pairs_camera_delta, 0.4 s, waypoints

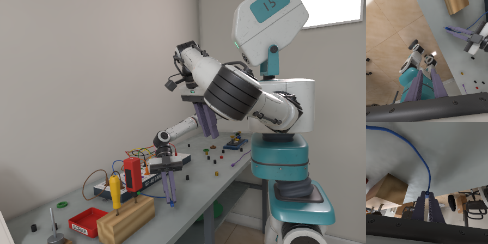R -43 285 915, 18 81 -56, 98 -8 20, 11. L 90 36 800, 29 89 34, -61 -10 78, 24. Base. Camera 1324, -6 -98 -17

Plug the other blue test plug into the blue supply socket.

R: position x=-41 y=-131 z=+30 rotation rx=+2.9 ry=-11.3 rz=+16.0 grip=-11 | L: position x=+0 y=+0 z=+0 | base forward=+0 left=+0 turn_left=+0.0
